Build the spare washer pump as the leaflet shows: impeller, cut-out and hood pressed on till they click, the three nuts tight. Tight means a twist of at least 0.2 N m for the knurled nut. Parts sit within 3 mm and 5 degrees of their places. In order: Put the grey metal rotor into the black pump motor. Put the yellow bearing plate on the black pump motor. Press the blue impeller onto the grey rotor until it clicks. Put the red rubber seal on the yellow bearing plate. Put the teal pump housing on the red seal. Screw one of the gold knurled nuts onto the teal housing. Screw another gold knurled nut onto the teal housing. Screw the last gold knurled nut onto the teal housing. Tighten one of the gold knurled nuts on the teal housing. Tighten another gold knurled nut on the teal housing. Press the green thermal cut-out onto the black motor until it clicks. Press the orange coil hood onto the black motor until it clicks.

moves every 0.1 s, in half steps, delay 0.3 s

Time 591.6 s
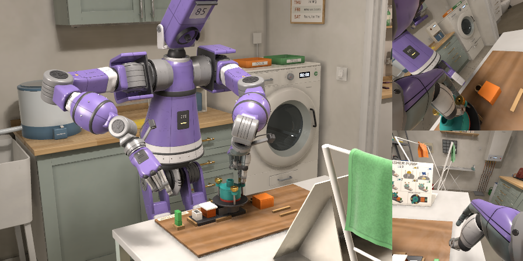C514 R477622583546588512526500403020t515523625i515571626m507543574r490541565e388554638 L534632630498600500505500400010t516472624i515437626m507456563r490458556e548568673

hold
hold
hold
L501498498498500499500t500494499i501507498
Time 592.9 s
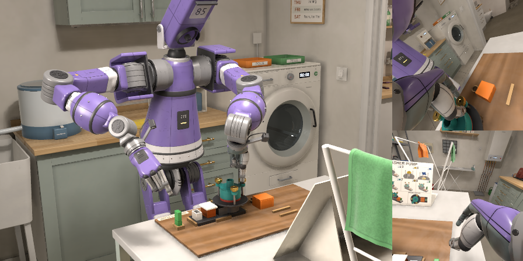C514 R477622583546588512526500403020t515523625i515571626m507543574r490541565e388554638 L535630629500600500501500400015t516475624i515433626m507456563r490458556e546567672

L500500500499386502500t499500500m500499507r500501505
L500500500499386502500m500500506r500501505
L502500501500384503500m500500502r500501505e606510579
L502498501500386503500m500500502
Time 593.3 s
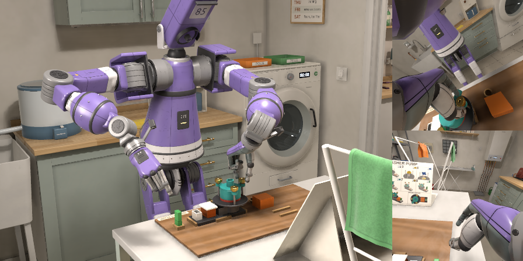C514 R477622583546588512526500403020t515523625i515571626m507543574r490541565e388554638 L535630629501600500568499427018t516476624i515430625m507456568r490459560e557570677

L502500501499384502500m500500502
L499500502499386502500e574488584
L499500502498400503500e554470563
L499500502497410500500m500500501
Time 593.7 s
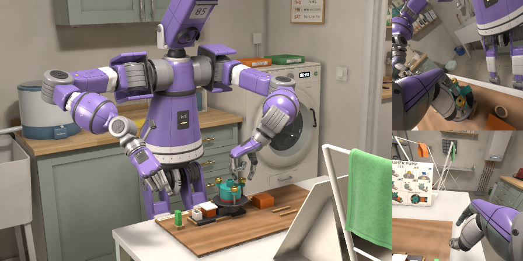C514 R477622583546588512526500403020t515523625i515571626m507543574r490541565e388554638 L535630629501600501599499488018t515476624i515430625m507456571r490460565e577571692

L499500502497418500500e525452530
L498500503499424502500e515474522
L498500503499426502500
L499502502499426502500
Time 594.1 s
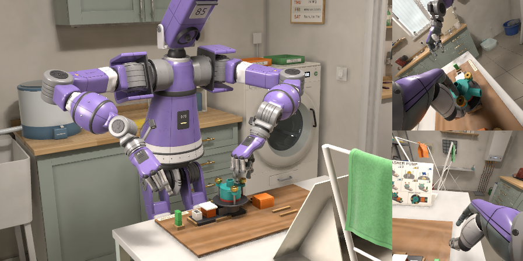C514 R477622583546588512526500403020t515523625i515571626m507543574r490541565e388554638 L535630629501600501577499563018t515476624i515430625m507456574r490460566e588566705

L500500500500416500500
L500498500500406500500
L498498499498400499500
L498500499498390499500
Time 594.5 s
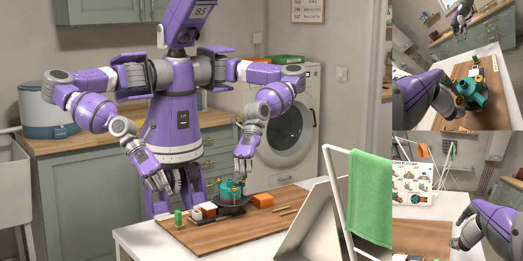C514 R477622583546588512526500403020t515523625i515571626m507543574r490541565e388554638 L535631630500600501534499594018t515476624i515430625m507456574r490460566e590563708

L498500499498386499500
L500500500500382500500e433534427
L500500500501382498500
L499502502502386497500e420506427
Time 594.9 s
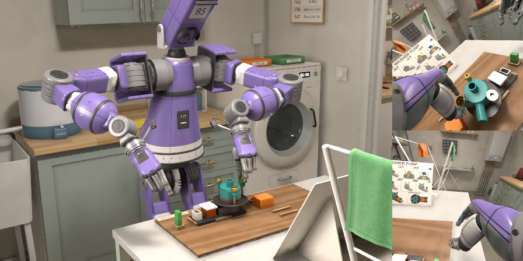C514 R477622583546588512526500403020t515523625i515571626m507543574r490541565e388554638 L535630630499600500474499597018t515476624i515430625m507456574r490460566e586571703

L496500502502388497500e422472428
L499500502502394497500e430446434
L499504502503412500500e443454450
L499506502503438500500e459472471
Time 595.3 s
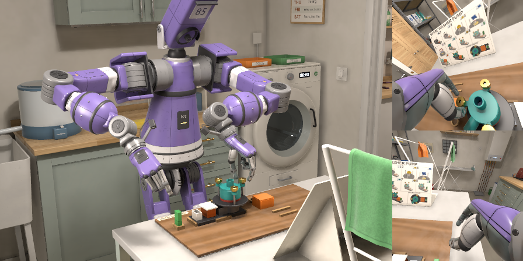C514 R477621583546588512526500403020t515523625i515571626m507543574r490541565e388554638 L535630629499600499408499538018t515476624i515430625m507456574r490460566e572576689

L499504502501466498500
hold
L500502500
hold
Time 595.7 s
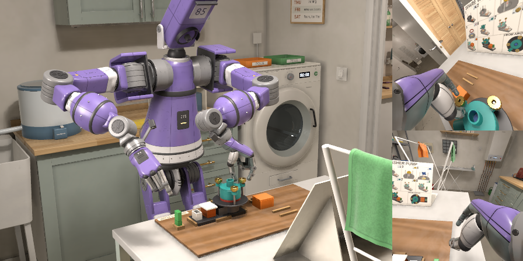C514 R477622583546588512526500403020t515523625i515571626m507543574r490541565e388554638 L535631630500600500401500484018t515476624i515430625m507456574r490460566e560568679

hold
hold
Lt500497500i500503500e501490498
L500502500500502500500t500496500i500504500
L501502498500504500500t500496500e501484498
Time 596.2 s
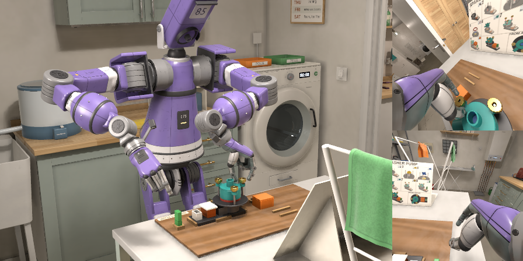C514 R477622583546588512526500403020t515523625i515571626m507543574r490541565e388554638 L535631630500600500402500481018t515476624i515430625m507456574r490460566e559568678

Lt500496500i500504500e501482498
L500498500500504500500t500501500i500504500
Li500504500
L500500500500504500500t500498500i500501500
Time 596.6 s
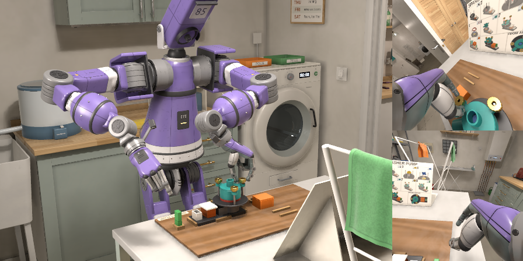C514 R477622583546588512526500403020t515523625i515571626m507543574r490541565e388554638 L535632630500600500401500483013t515473624i515433625m507456574r490460566e559566678

L500500500500508500500t501493499i501505499m500500499r500500499
L500500500500530500500t501489497i501509497m500500497r500500497
L500500500500556500500t501488497i502511497
L503500500502584501500i502512497m500500497r500500497
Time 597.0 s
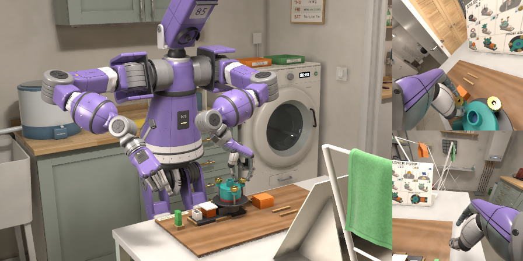C514 R477622583546588512526500403020t515523625i515571626m507543574r490541565e388554638 L535632630500600500401500485013t515474624i515435626m507456574r490460566e559565677

L503500500502604501500i502511497m500500497r500500497
L503500500499612502500m500500497
L501500498499616502500t500488497m500500497r500500497e573466563
L500500500500618500500
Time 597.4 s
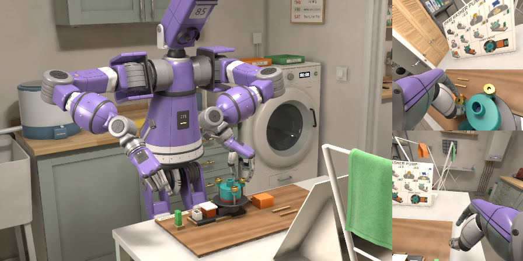C514 R477622583546588512526500403020t515523625i515571626m507543574r490541565e388554638 L535632629500600500405500530010t516471624i516436625m507456571r490460562e565562681

L500500500500618500500m500500497r500499497e564466568
L500502500500618503500
L500500500500612503500m500500497r500499498e534460547
L501500498499584502500
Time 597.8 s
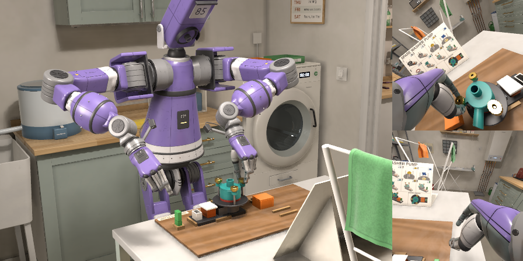C514 R477621583546588512526500403020t515523625i515571626m507543574r490541565e388554638 L535632629501600500456500590010t516471624i515436625m507456567r490460559e579555692

L501500498499554502500t499490497m500499498r500499499
L500500500500534503500
L500500500502530501500
L500500500502530501500
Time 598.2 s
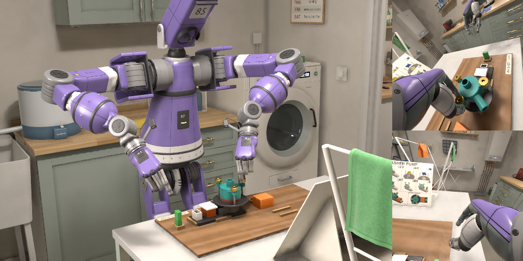C514 R477622583546588512526500403020t515523625i515571626m507543574r490541565e388554638 L535632629501600500523500597010t516470624i515435625m507456564r490458557e586548701

L500500500500532500500e472450478
L502500501500532500500e472456478
L501500498500532500500
L500500497500536500500
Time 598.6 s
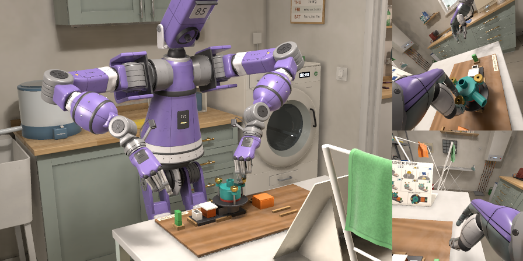C514 R477622583546588512526500403020t515523625i515571626m507543574r490541565e388554638 L535632629500600500544500590010t515470624i515435625m507455563r490458556e584542700

L500500500500540500500
L502500501500542500500t500489497r499499499e532592528
L500500500500542500500
L500500500500544500500e508574509
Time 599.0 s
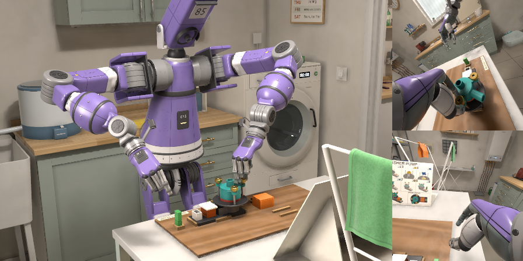C514 R477622583546588512526500403020t515523625i515571626m507543574r490541565e388554638 L535632629500600500564500577010t515471624i516436625m507455563r490458556e583541699

L500500500500564500500e492582491
L501500498500592500500
L500500500500614500500
L500500500500616500500
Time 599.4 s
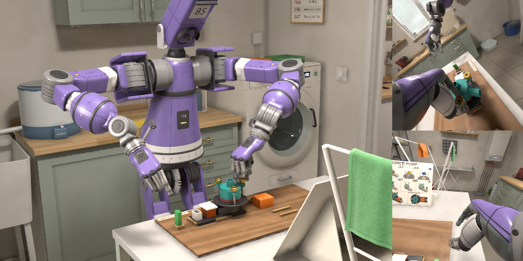C514 R477622583545588512526500403020t515523625i515571626m507543574r490541565e388554638 L535632629500600500584500554010t515471624i515436625m507455563r489457556e587557702

L500500500500616500500e407506414
L500500500500616497500
L500500500500620497500
L499500502500620497500
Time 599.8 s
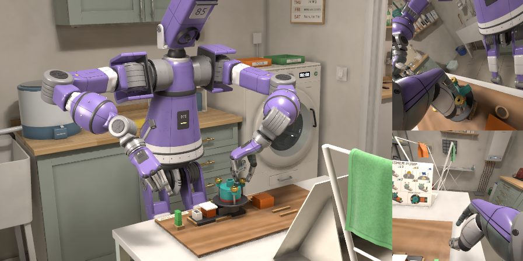C514 R477622583546588512526500403020t515523625i515571626m507543574r490541565e388554638 L535632629499600500598501481010t515470624i515435625m507455563r489457556e577569692

L499500502499616494500
L500500500499616494500
L500498500499604494500
L500498500498584496500
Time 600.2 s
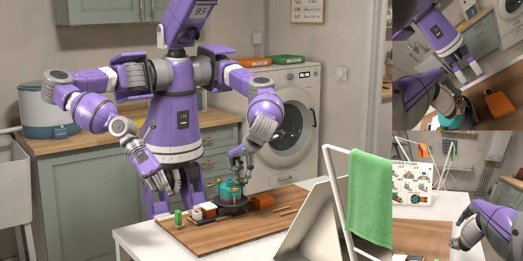C514 R477622583546588512526500403020t515523625i515571626m507543574r490541565e388554638 L535632629498600500553501415010t515471624i515436625m507455563r489457556e556569677

L501500498498554496500
L503500500
hold
hold
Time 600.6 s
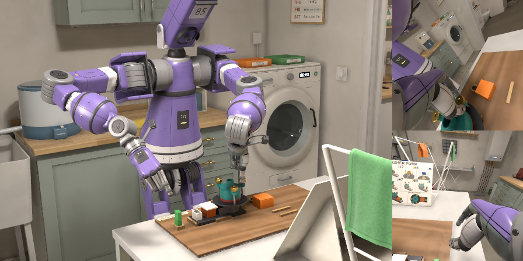C514 R477622583546588512526500403020t515523625i515571626m507543574r490541565e388554638 L534632629498600500489500401010t516471624i516436625m507455563r489457556e546568672

hold
hold
Lt500490498i501509498
L501498498500498500500t500496499i500504499
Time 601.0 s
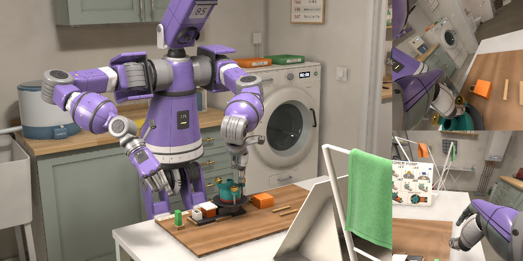C514 R477622583546588512526500403020t515523625i515571626m507543574r490541565e388554638 L535632629500600500484500401010t516471624i516436625m507455563r489457556e546567672

Lt500501500i500499500
L500500500500494500500
L500494500500484500500t500502500i500499500
L500490500500470500500t500502500i500498500
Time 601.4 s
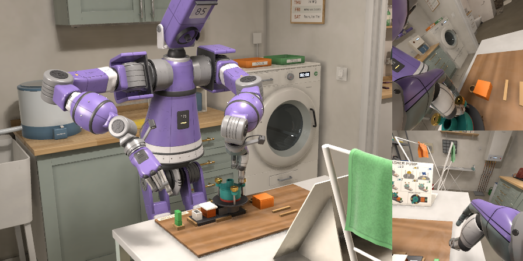C514 R477622583546588512526500403020t515523625i515571626m507543574r490541565e388554638 L535632629500600500485500401011t515471624i515435625m507455563r489457556e546567672

L501490498500440500500t500503500i500498500
L500498500500412500500
L501502498500394500500i500498500m500501504r500502504
L503500500500388500500m500500506r500501505e584512538
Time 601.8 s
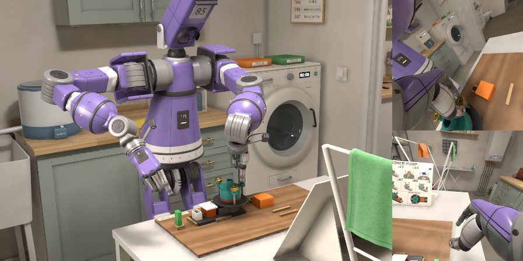C514 R477622583546588512526500403020t515523625i515571626m507543574r490541565e388554638 L535631629500600500496500400014t515473624i515433625m507455563r489457556e546567672

L503500500499386502500m499500506r501501505
L502500501499384502500m499500506r501501506
L500500500499382502500m499501505e605512583
L500498500499382502500m500501504r500501504
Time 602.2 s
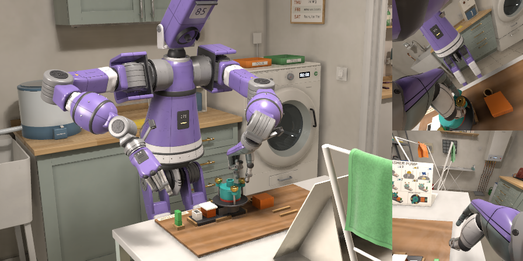C514 R477622583546588512526500403020t515523625i515571626m507543574r490541565e388554638 L535631629501600500567499426017t515476624i515431625m507456568r489458559e556570677

L502498501498382503500m500500502
L500500503498386503500e576490585
L499500502498398503500r500500501
L499500502499410502500m500500501
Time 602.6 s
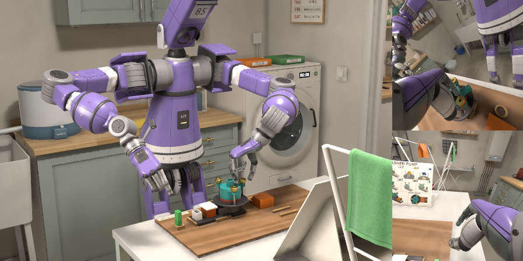C514 R477621583546588512526500403020t515523625i515571626m507543574r490541565e388554638 L535630629502600500599498489017t515476624i515430625m506457573r490459565e576572692

L499500502499416502500
L498498503499420502500
L498500503499420502500
L498500503499418502500
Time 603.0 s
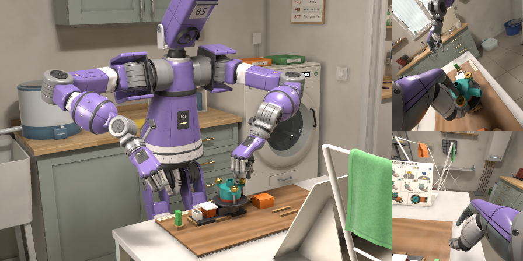C514 R477622583546588512526500403020t515523625i515571626m507543574r490541565e388554638 L536631629501600501576499565017t515476624i515430625m506457574r490460566e588569706

L500500500500408500500
L500498497500400500500
L500498497498392499500
L498500499498386499500
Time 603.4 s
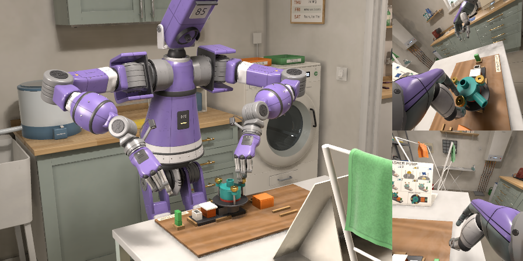C514 R477622583546588512526500403020t515523625i515571626m507543574r490541565e388554638 L535631630500600501529499596017t515476624i515430625m506457574r490460566e591567709

L498500499498384499500
L499502502501382498500e425534428
L499502502501384498500e421516425
L496502502504384498500e421484422
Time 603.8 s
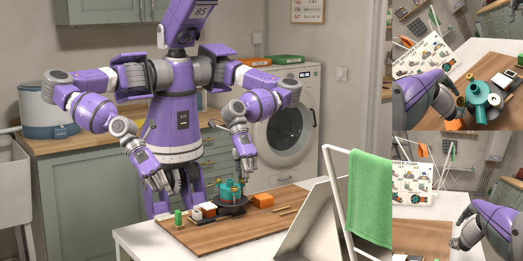C514 R477622583545588512526500403020t515523625i515571626m507543574r490541565e388554638 L535630629499600500455500589017t515476624i515430625m506457574r490460566e585575702

L497502500504388498500e427458427
L499498502502396497500e431446438
L500502503501418498500e448460456
L499506502501446498500e466478476
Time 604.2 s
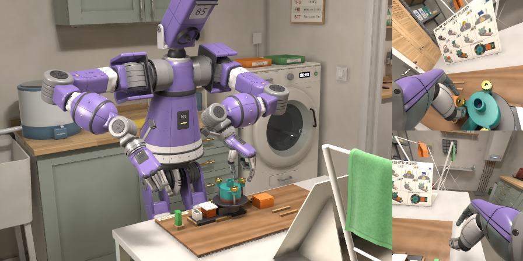C514 R477622583545588512526500403020t515523625i515571626m507543574r490541565e388554638 L535631629499600499408499538017t515476624i515430625m506457574r490460566e570578688

L500506500503472500500
L500502500
hold
hold
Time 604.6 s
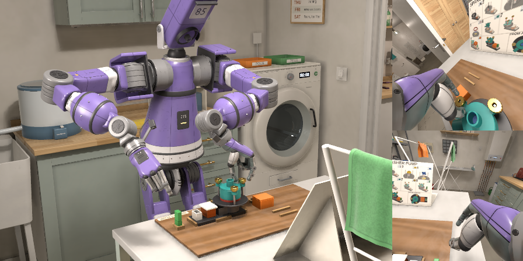C514 R477622583545588512526500403020t515523625i515571626m507543574r490541565e388554638 L535632630500600499402500478017t515476624i515430625m506457574r490460566e560570679

hold
Lt500496500i500505500e501492498
L499502502499502502500
L497500500499504502500t500496500i500505500
L500500500500504500500t500496500i500505500
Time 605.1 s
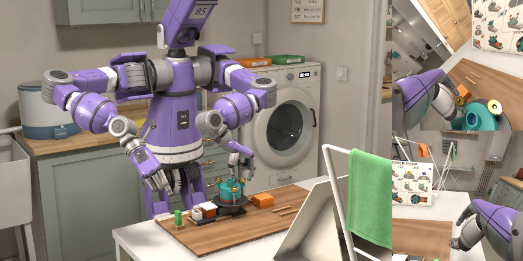C514 R477622583546588512526500403020t515523625i515571626m507543574r490541565e388554638 L535632630500600500403500477017t515476624i515430625m506457574r490460566e558570678

L501500498500504500500i500501500
L500500500500504500500i500504499
L500500500500504500500t500494498i501508497m500500498r500500498
L500500500500508500500t501490497i502513496m500500497r500500497
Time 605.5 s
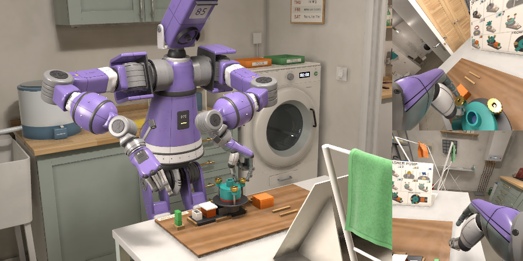C514 R477622583546588512526500403020t515523625i515571626m507543574r490541565e388554638 L535632630500600500402500479011t515472624i515435626m506457574r490460566e559569678

L500500500500528500500i502512497m500500497e513484506
L500500500500556500500t501489497m500500497r500500497
L501500498500584500500m500500497r500500497
L501500498500606500500m500500497e563462537
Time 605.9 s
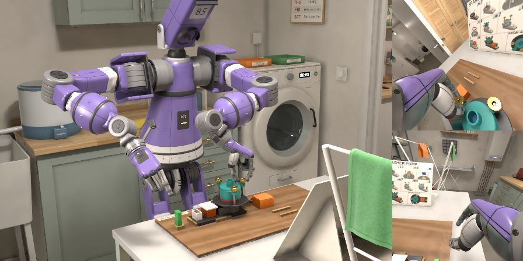C514 R477622583546588512526500403020t515523625i515571626m507543574r490541565e388554638 L535632630500600500401500485010t515471624i515436625m506457572r490459564e560569678

L501500498500614500500m500500497r500500497
L500500500500616500500e572460557
L500500500499614502500m500500497r500499497
L500500500500614503500e564468568
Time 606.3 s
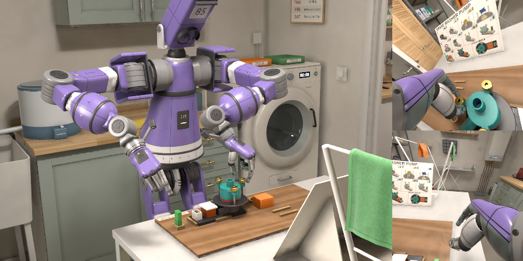C514 R477622583546588512526500403020t515523625i515571626m507543574r490541565e388554638 L535632629500600500407500536010t515471624i515436626m506456569r490459561e568563683

L500500500502618501500m500500497r500499498
L500500500502614501500e537460550
L500500500500588503500m500499498r500499499
L500500500500566503500
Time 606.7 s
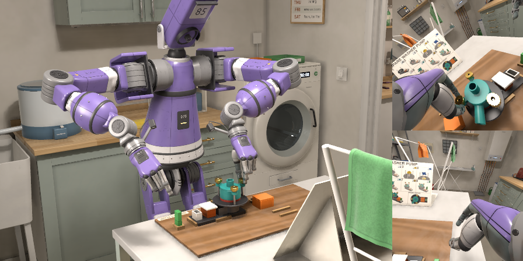C514 R477622583546588512526500403020t515523625i515571626m507543574r490541565e388554638 L535632629500600500472500596010t516471624i515436626m506456566r490459558e582556695

L499500502500552503500e491458495
L499502502502550501500
L500500500500546500500e478460483
L501500498500542500500e497498495
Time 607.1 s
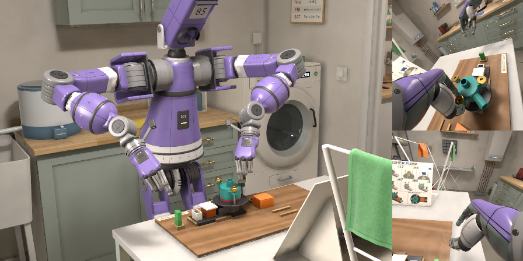C514 R477622583546588512526500403020t515523625i515571626m507543574r490541565e388554638 L535632629500600500531500595010t516470624i515435626m506455563r490458556e587549702

L500500500500540500500
L500500500500540500500e524570519
L500500500500540500500
L500500500500540500500e511572511
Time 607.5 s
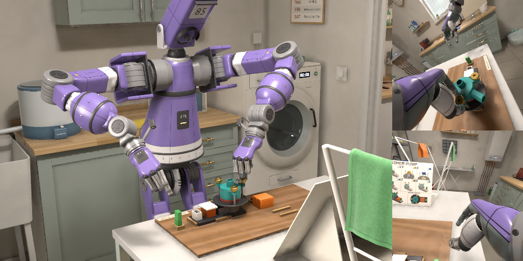C514 R477622583546588512526500403020t515523625i515571626m507543574r490541565e388554638 L535632629500600500559500581010t516470624i515435626m506455563r490457556e584542700

L498502499500554500500e502580501
L500500500500578500500
L500500500500602500500
L499500502500616500500t500491498i502513496r500499499
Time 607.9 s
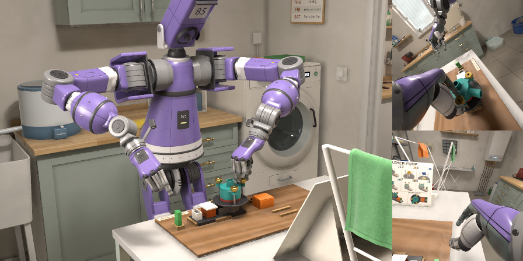C514 R477622583545588512526500403020t515523625i515571626m507543574r490541565e388554638 L535632629500600500579500561010t516471624i515436626m506455563r490457556e587555703

L499500502500616500500
L499500502501618498500e403506413
L499500502500618497500
L500500500500618497500
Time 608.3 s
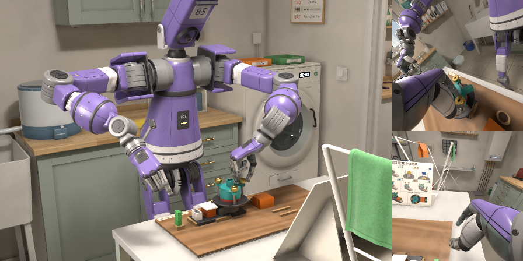C514 R477622583545588512526500403020t515523625i515571626m507543574r490541565e388554638 L535632629499600499600501494010t516471624i515436626m506455563r490457556e581568695

L502500501500616497500e392490440
L502500501501618496500t500489497i502511497
L502500501499610494500
L502500501501594496500
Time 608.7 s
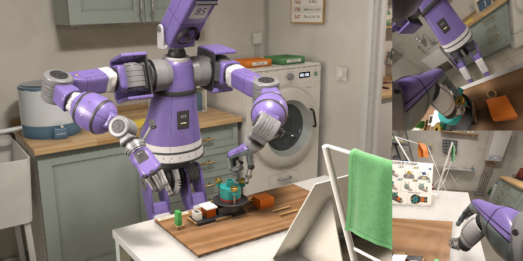C514 R477622583545588512526500403020t515523625i515571626m507543574r490541565e388554638 L534632629498600499572501430011t515472624i515437625m506455563r490456555e561569679

L503500500500568497500
L503500500500536497500
hold
hold
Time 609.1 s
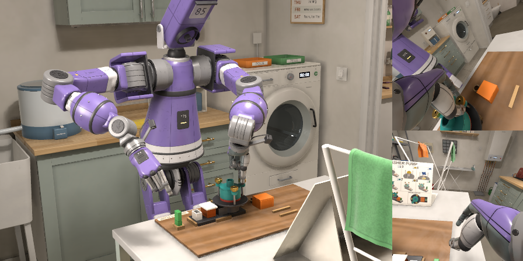C514 R477622583546588512526500403020t515523625i515571626m507543574r490541565e388554638 L534632630499600501498501400011t516472624i516437625m506455563r490456555e546567672

hold
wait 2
L503500500
hold
hold
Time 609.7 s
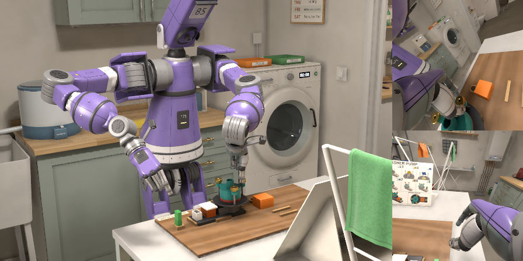C514 R477622583546588512526500403020t515523625i515571626m507543574r490541565e388554638 L534632630500600500489500401011t516472624i516436625m506455563r490456555e545567672

L503500500500502500500t500493498i501507498
L503500500500504500500t500499500i500501500
L503500500500502500500t500501500i500499500
L501498498498498499500t500502500i500499500
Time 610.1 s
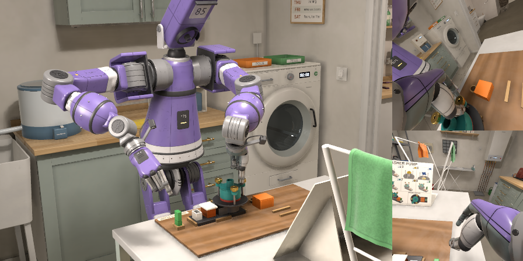C514 R477622583546588512526500403020t515523625i515571626m507543574r490541565e388554638 L535632629500600500489500401011t515472624i516436625m506455563r490456555e545567672

L500490500498494499500t500502500i500498500
L500478500500492497500t500503500i500498500
L500452500501482496500i500497500
L497430500501470493500i500497500m500501504r500502503
